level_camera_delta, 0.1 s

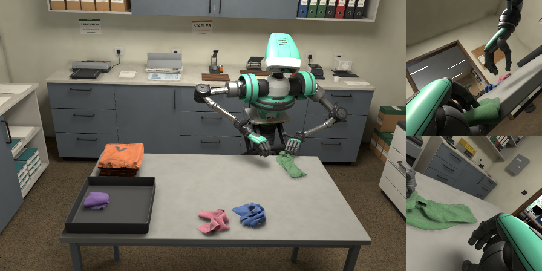R 379 953 1736, 27 94 -22, 73 -35 -58, 26, tips 15 27 124, 21 67 125, 4 67 125, -13 68 121, -27 70 110. L 543 1003 1842, -41 59 -69, 30 81 51, 22, tips 15 -29 124, 21 -66 125, 4 -66 126, -13 -65 122, -28 -67 109. Base. Camera 1012, 1 44 90, 100 -3 0

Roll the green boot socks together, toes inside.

R500500500500500500499t500500500i500499500m500500500r500500500l500500500 L501498501501500499493t500494499i500503500m500502500r500505500l500504500 B500500500
